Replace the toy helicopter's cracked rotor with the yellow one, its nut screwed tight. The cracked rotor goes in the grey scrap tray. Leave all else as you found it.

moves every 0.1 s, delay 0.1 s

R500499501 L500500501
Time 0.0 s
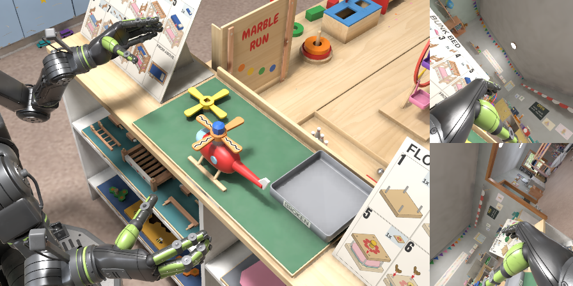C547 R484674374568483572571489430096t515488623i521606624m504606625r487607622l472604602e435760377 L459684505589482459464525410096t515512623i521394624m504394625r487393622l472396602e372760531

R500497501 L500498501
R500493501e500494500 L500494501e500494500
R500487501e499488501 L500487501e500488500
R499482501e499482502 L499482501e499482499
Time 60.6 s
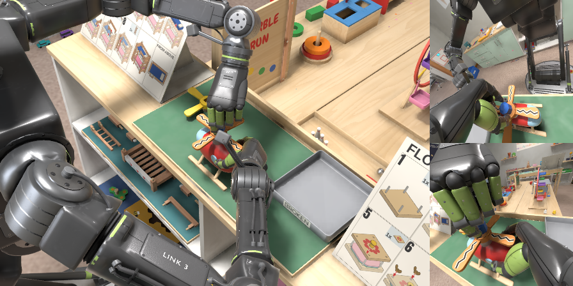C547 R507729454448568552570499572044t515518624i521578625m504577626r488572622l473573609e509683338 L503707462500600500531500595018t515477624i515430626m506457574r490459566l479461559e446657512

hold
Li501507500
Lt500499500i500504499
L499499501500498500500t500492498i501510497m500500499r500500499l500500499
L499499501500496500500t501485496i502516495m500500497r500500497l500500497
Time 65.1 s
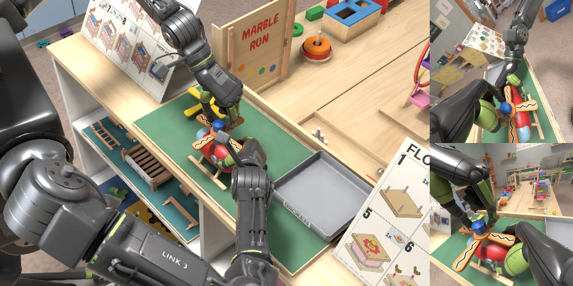C547 R507729454448568552570499572044t515518624i521578625m504577626r488572622l473573609e509683338 L503707462500600501421500561018t515476624i515429626m507457572r490461564l479461558e431632523

L499500500499532500500r500499501e501551507
Re499502500 L498499499499534500500e506551499
L498499499500542500500r500500501e517544488
L498500499500550499500
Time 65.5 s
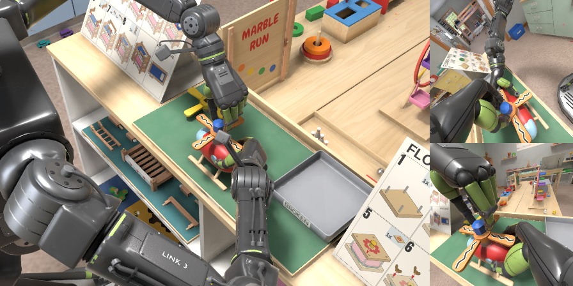C547 R507729455448568551570499572044t515518624i521577625m504577626r488572622l473573609e509683338 L503707462499600500459500591018t515476624i515429626m507457574r490460565l478461559e434653523

L499500499500554499500
L499499499500547500500
L499498499500527500500
L499499500501509500500
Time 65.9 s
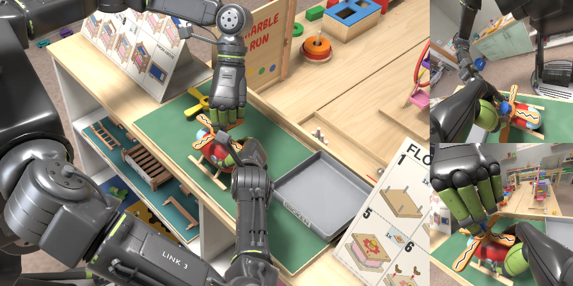C547 R507729454448568552570499572044t515518624i521577625m504577626r488572622l473573609e509683338 L503707461500600499527501596018t515476624i515429626m507457574r491460566l478461559e445657512

hold
hold
Lt500495500i500506500
hold
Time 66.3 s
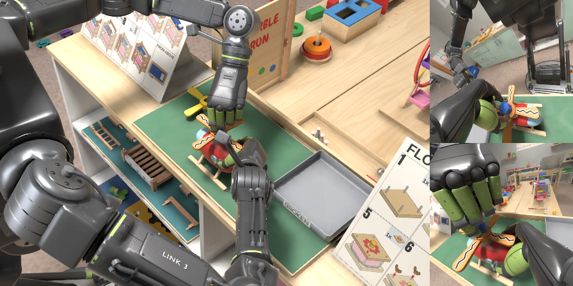C547 R507729454448568552570499572044t515518624i521578625m504577626r488572622l473573609e509683338 L503707462500600500530500595017t515476624i515430626m507457574r491460566l478461559e446657512

Lt500495500i500507500
Lt501500500
L499499500500499500500t501493498i501508498m500499499r500500499
L499499500500496500500t501485496i502515495m500500497r500500497l501500498e499497502
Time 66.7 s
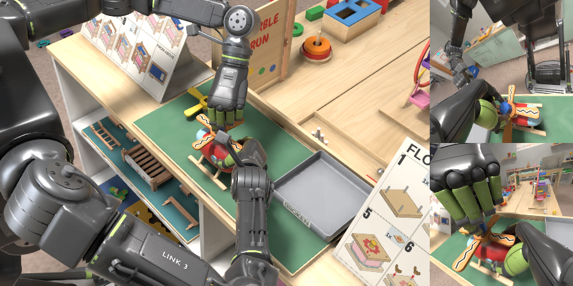C547 R507729454448568552570499572044t515518624i521578625m504577626r488572622l473573609e509683338 L503707462500600500530500596013t515474625i515435626m507457574r491460566l478461559e446657512

L499500501500490500500t502479494i503519493e494496507
L499499501500483499500m500500497r500500497l501499497
L499499502500466499500t503479494i503518494m500500497r500500497
L499499502500452500500m500500497l500500498
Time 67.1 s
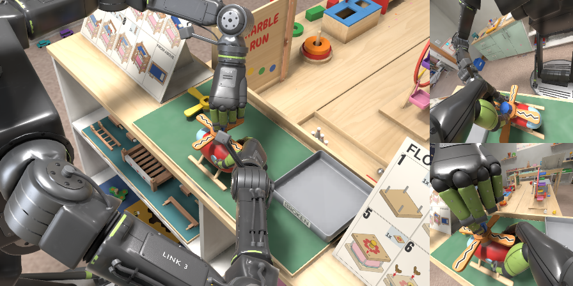C547 R507729454448568552570499572044t515519624i521578625m504577626r488572622l473573609e509683338 L503707462500600501501499600011t514473624i515436625m507456570r491460562l479460556e440656518

L499499501500452500500m500500497r499500497l500500498e473479523
L499499501500457500500e481458514
L499499501500461499500t503480494m500500497r500500497l500499498e487450507
L499499501500465499500
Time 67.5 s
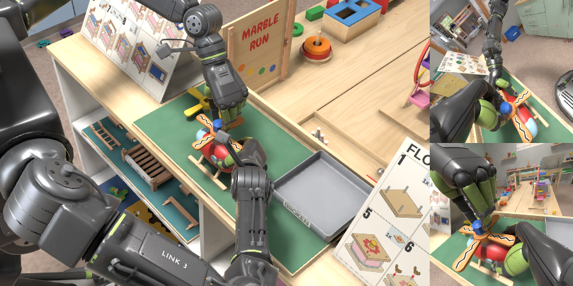C547 R507729455448568551570499572044t515518624i521577625m504577626r488572622l473573609e509683338 L503707462500600501440499580011t514473624i515436625m507456567r490460559l479460554e431641525

L499499501500469500500t503483495i502515495m500500497r500499498l500499498
L499499500500471500500t502489497i501510497m500500497l500499498
L498500500500471500500t502491498i501508498m500499498e503487495
L498500500500469501500r500499499
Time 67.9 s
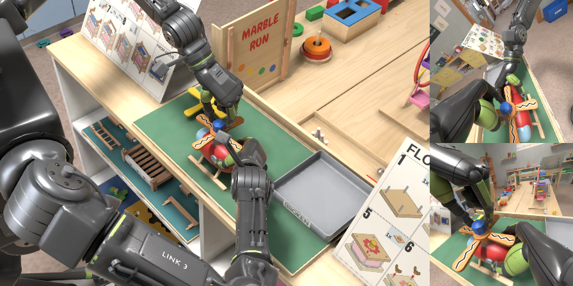C547 R507729454448568551570499572044t515518624i521577625m504577626r488572622l473573609e509683338 L503707462500600501411500546012t514473624i515435625m507456563r490459557l478458552e431631523

L499500500500466500500t503489498i502510498
L499500500500464500500t503487497i502513497r500499499
L499500500500457500500t503485496i502514496r499499499
L499500500500448500500t503483495i502516495r499498499e530504476
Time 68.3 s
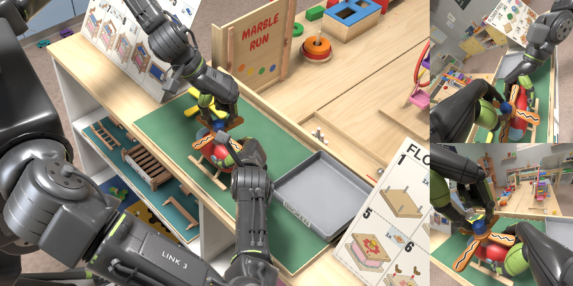C547 R507729455448568551570499572044t515518624i521577625m504577626r488572622l473573609e509683338 L503707462500600500400500494012t514473624i515436626m507456563r490458556l478458551e436634520

L499500500501443500500t504481494i503517494
L499500500501442501500t504480494i503518494e538506462
L499500499501441501500
L499500499501442501500t505480494e531513462
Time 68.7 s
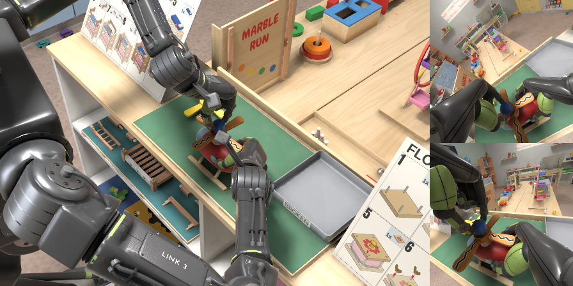C547 R507729454448568551570499572044t515518624i521578625m504577626r488572622l473573609e509683338 L502707463501600500447500415012t512473624i515437625m507456563r490457556l478458551e450636506

L499500499501458501500
L499500500501481501500
hold
hold
